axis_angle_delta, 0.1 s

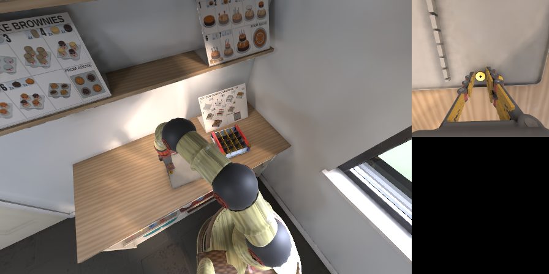R 521 396 847, -1 0 -100, -96 -28 1, 29. Base. Camera 52 192 1865, 56 -6 -83, -9 -100 1

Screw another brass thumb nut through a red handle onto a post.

position: 0.0 0.0 0.1; rotation: 0.55 -0.83 0.14 0.1; gripper: 1.5
base: 0.0 0.0 0.0
